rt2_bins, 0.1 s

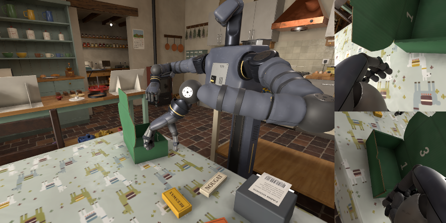R 403 -191 165, 0 0 -100, 53 85 0, 0, tips 21 44 80, 18 47 124, 6 43 75, -10 40 66, -22 39 60. L 515 225 133, 3 10 -99, -73 68 5, 75, tips 15 -1 124, 21 -92 125, 4 -92 125, -13 -93 122, -27 -93 108. Base. Camera 699 728 433, -35 -88 -30, -93 38 -1

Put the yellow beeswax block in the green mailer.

0 128 128 128 128 128 128 255 128 128 128 128 128 128 128 128 128 128 128 128 128 128 128 129 135 127 129 126 140 54 128 128 128 128 128 128 128 128 128 128 128 128 128 128 128 128 128 128
